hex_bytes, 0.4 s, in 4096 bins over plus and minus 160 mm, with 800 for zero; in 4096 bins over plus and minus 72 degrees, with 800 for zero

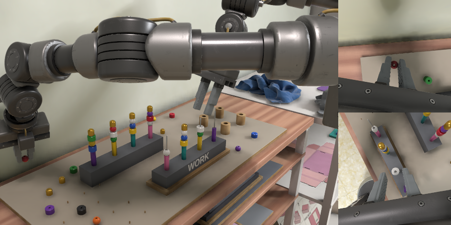R 88 348 854, -33 92 -22, -56 0 83, 33. L -355 442 769, -22 91 36, 85 0 52, 15. Base. Camera 521, 0 39 92, 100 0 0

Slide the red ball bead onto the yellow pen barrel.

4218646BC8147747D2B3A85BB374B87417FD981E93800800800
